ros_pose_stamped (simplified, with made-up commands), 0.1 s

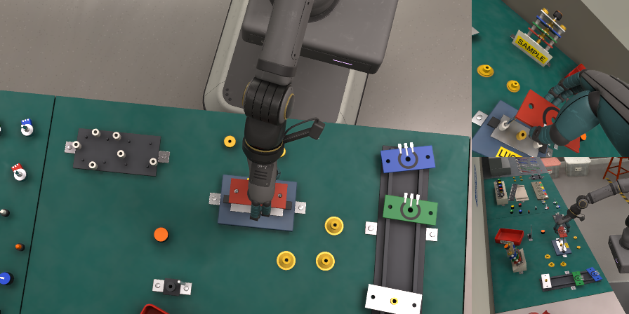R 507 40 126, 1 11 -99, 100 2 1, 39, tips 12 12 104, 18 63 105, 3 65 105. Base. Camera 703 50 1344, -20 -6 -98, -27 96 -1
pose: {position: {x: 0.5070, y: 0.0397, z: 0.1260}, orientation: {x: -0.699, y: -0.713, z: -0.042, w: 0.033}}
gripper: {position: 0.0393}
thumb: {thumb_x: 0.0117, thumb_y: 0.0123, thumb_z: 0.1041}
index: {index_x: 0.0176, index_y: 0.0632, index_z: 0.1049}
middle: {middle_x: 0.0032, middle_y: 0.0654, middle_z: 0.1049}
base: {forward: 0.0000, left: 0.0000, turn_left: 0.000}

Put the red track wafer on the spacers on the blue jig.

pose: {position: {x: 0.5066, y: 0.0402, z: 0.1198}, orientation: {x: -0.700, y: -0.713, z: -0.042, w: 0.033}}
gripper: {position: 0.0246}
thumb: {thumb_x: 0.0118, thumb_y: 0.0233, thumb_z: 0.1024}
index: {index_x: 0.0175, index_y: 0.0571, index_z: 0.1040}
middle: {middle_x: 0.0034, middle_y: 0.0602, middle_z: 0.1039}
